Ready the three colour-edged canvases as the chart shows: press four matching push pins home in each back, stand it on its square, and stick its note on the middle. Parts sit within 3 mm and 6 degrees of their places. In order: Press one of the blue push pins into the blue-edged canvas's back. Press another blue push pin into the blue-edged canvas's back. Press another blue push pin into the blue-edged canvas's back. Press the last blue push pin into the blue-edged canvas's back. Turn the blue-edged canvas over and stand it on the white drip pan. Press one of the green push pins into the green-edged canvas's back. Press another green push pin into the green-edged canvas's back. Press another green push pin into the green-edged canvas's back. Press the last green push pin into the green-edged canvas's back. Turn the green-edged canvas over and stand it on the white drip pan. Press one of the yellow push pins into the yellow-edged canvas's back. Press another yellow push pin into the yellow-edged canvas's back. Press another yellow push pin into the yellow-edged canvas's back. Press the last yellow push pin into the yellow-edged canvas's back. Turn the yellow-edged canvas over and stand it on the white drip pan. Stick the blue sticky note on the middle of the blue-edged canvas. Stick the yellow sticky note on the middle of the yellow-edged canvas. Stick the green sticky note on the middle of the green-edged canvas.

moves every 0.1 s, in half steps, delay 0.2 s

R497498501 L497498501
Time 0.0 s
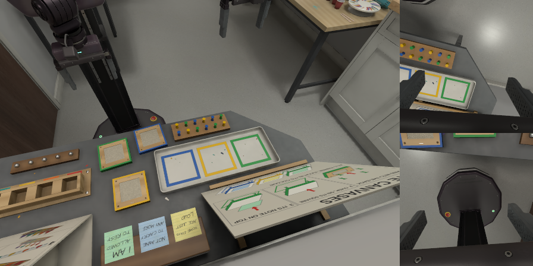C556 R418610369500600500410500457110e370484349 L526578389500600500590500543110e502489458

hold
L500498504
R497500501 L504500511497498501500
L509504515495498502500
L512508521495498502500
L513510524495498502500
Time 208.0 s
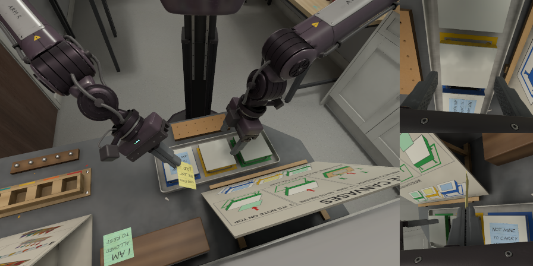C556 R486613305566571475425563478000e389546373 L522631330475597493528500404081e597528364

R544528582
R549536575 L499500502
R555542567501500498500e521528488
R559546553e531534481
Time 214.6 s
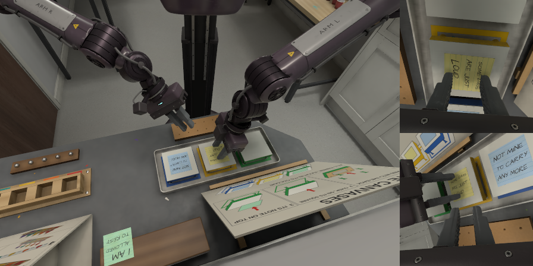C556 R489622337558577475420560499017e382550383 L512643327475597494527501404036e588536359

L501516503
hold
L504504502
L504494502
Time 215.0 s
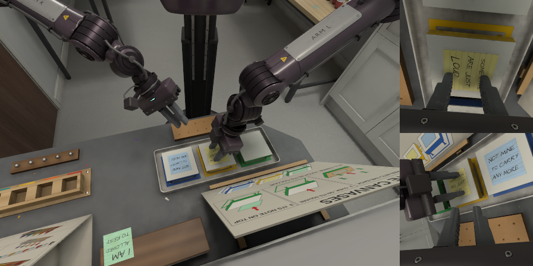C556 R486620337559577475420560499017e380548386 L510646327475597493527501404036e586538358

L500484500
L486482496
L476490496
L476502496
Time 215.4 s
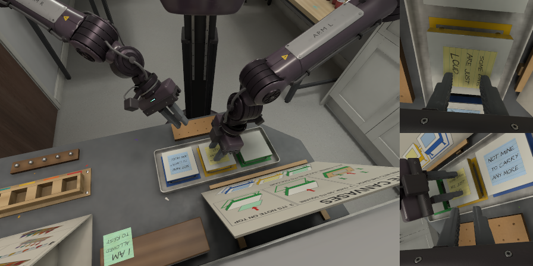C556 R486620337559577475420560499017e380548386 L510644326475597494528501404036e586537358

R499500502 L484512497
L493514501
L499514502
hold
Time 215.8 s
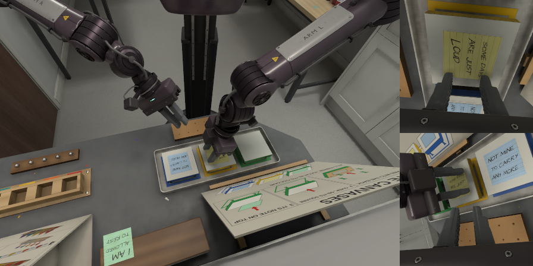C556 R486620337559577475420560499017e380548386 L505645325475597494528501404036e582539356

hold
L504494502e498494499
L505482502e501486498
L515470507e517478506
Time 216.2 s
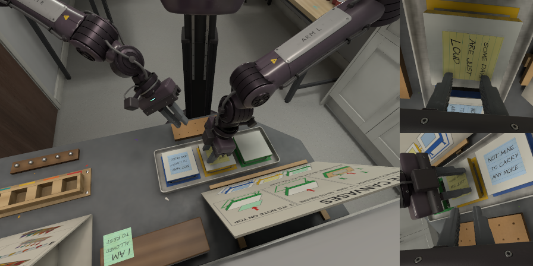C556 R486620337559577475420560499017e380548386 L505646325475597493528501404036e581539356

L529466513
R503496503500500500500 L545464516
L559466520
L562466519
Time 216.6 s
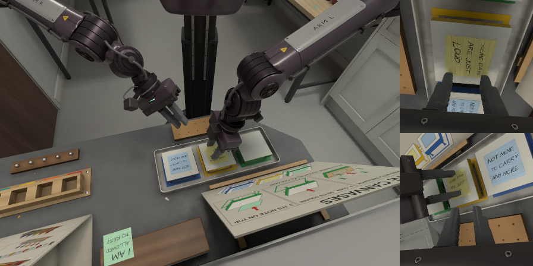C556 R486620337559577475420560499017e379548386 L509639327475597494527501404036e585535357

L558468518498500499500
L546474514
L532482512e523482517
L516492507e507488508
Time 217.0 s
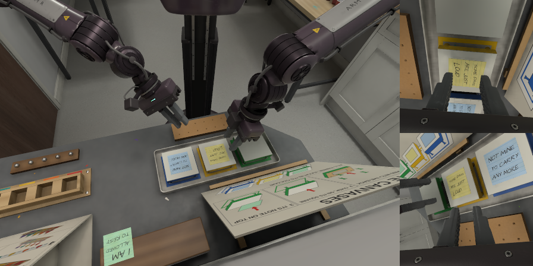C556 R486620337559577475420560499017e380548386 L523632330475597492528500404036e598530364

hold
hold
hold
R485504480501508498500
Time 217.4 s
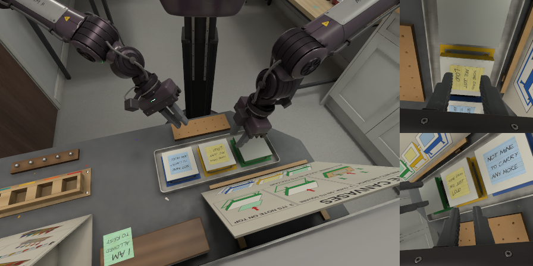C556 R486620337559577475420560499017e379549386 L526631331475597493528500404036e601528367

R468508455501516498500 L501498503
R452512432500522496500
R443516421501526494500
R441518418501528494500
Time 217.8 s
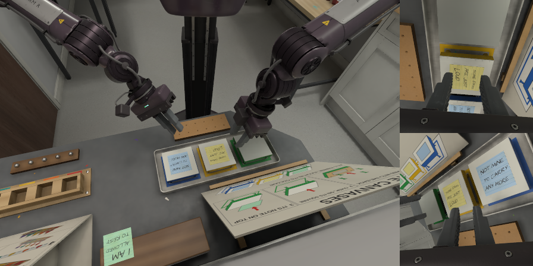C556 R481622330557577471421561506017e379549387 L526631331475597493528500404036e601528367

R440516415499528493500
R440516415499528493500e505504494
R442516416500528491500e508504488
R441514414498528490500
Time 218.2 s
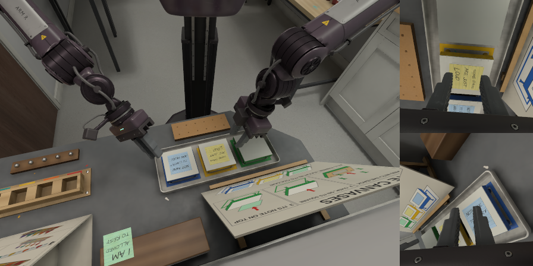C556 R467626311554574459428565522017e378550389 L525631331475597493528500404036e601528367

R440516415498528490500
R442516416498528490500
R441516418498526490500
R443514421499526488500
